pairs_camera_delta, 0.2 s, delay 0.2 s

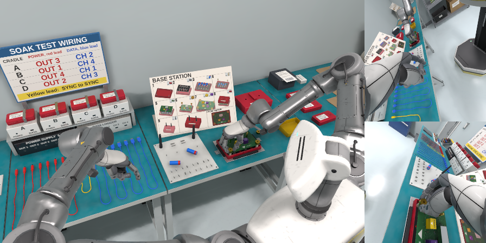R 220 124 1312, 1 76 65, -100 5 -4, 14, tips 16 35 134, 26 66 136, 6 64 135, -11 47 60. L -213 202 955, -11 81 58, -80 28 -53, 0, tips 27 -85 102, 31 -119 131, 6 -44 70, -11 -41 63. Base. Camera 998, -1 -76 -65

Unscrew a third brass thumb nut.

R: position x=+1 y=-1 z=+1 rotation rx=+0.0 ry=-9.5 rz=-8.3 grip=-14 thumb thumb_x=+0 thumb_y=+14 thumb_z=-4 index index_x=-2 index_y=-11 index_z=-4 middle middle_x=+0 middle_y=-6 middle_z=-2 ring ring_x=+0 ring_y=+0 ring_z=+0 | L: position x=+0 y=+0 z=-1 rotation rx=+0.1 ry=+0.1 rz=-0.1 thumb thumb_x=+0 thumb_y=+0 thumb_z=+0 index index_x=+0 index_y=+0 index_z=+0 middle middle_x=+1 middle_y=+0 middle_z=-1 ring ring_x=+0 ring_y=+1 ring_z=+1 | base forward=+0 left=+0 turn_left=+0.0
